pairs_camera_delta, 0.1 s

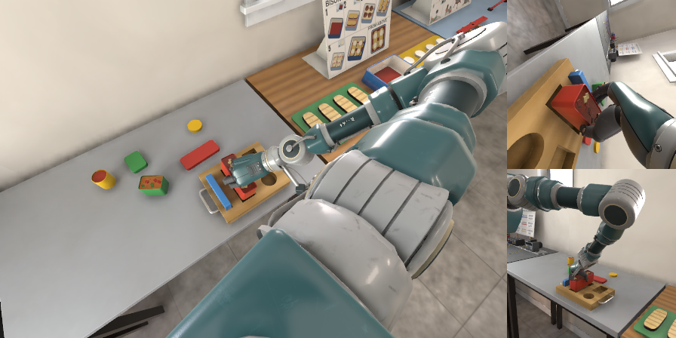R -47 19 666, -38 1 92, -82 46 -34, 45, tips 16 16 124, 24 76 125, 7 76 125, -10 42 56, -22 42 51. Base. Camera 687, 0 -47 -88

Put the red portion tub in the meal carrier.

position x=-1 y=+2 z=+4 grip=-15 thumb thumb_x=+2 thumb_y=+31 thumb_z=-8 index index_x=-3 index_y=-15 index_z=-3 middle middle_x=-1 middle_y=-16 middle_z=-5 ring ring_x=+0 ring_y=+0 ring_z=+0 little little_x=+0 little_y=+0 little_z=+0
